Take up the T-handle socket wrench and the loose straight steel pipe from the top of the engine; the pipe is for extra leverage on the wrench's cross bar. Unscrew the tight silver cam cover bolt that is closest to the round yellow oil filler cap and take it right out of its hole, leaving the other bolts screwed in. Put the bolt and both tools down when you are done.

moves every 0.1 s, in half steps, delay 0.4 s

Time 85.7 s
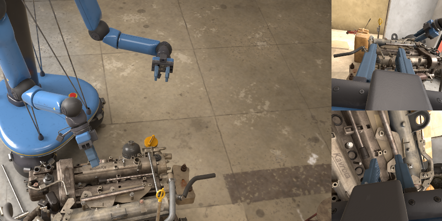C549 R465862497541572444504437423030e384850577 L524848602494484402400500506036e450850678

hold
hold
hold
hold
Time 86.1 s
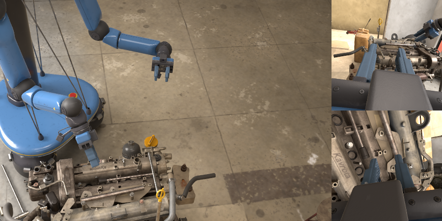C549 R465862497541572444504437423030e384850577 L524848602494484402400500506036e450850678

done
